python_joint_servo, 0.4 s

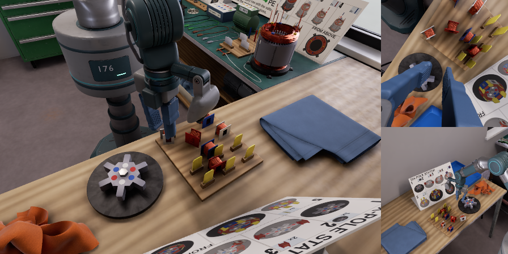R joints -9 42 94 3 40 60, 629 98 965, 5 4 -100, 81 59 7, 29. Torso joints 257. Camera 994 8 1358, -65 26 -71, 34 94 3
arm.servo_j([-0.150, 0.733, 1.646, 0.051, 0.703, 1.055])
arm.gripper.move(0.029)
torso.move(0.257)

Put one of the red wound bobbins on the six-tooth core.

arm.servo_j([-0.279, 0.906, 1.439, -0.008, 0.678, 1.638])
